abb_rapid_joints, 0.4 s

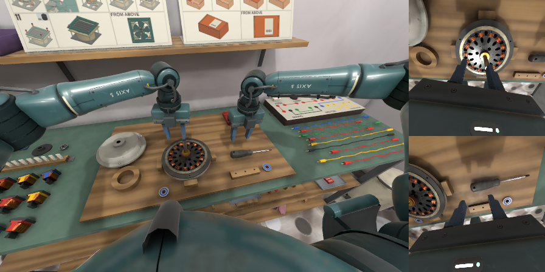R joints 106 51 -112 107 -83 78 -127, 446 -235 147, 0 0 -100, 0 -100 0, 50. L joints 92 13 -89 83 -88 92 -121, 477 5 173, 0 1 -100, -19 -98 -1, 44. Torso joints 387. Base. Camera 109 -18 518, 70 -16 -70, -22 -98 0
T_ROB_R: MoveAbsJ [106.5,51.0,-112.3,106.8,-82.7,78.1,-127.0], vmax, fine, tool0;
T_ROB_R: g_MoveTo 49.8;
T_ROB_L: MoveAbsJ [92.2,13.0,-89.4,83.2,-88.2,91.6,-121.1], vmax, fine, tool0;
T_ROB_L: g_MoveTo 43.8;
Set_torso [386.5];
Set_base [0.0,0.0,0.0];

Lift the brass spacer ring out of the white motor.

T_ROB_R: MoveAbsJ [106.5,51.1,-112.3,106.9,-82.8,78.1,-127.0], vmax, fine, tool0;
T_ROB_L: MoveAbsJ [87.3,9.1,-92.6,81.9,-92.4,86.7,-118.9], vmax, fine, tool0;
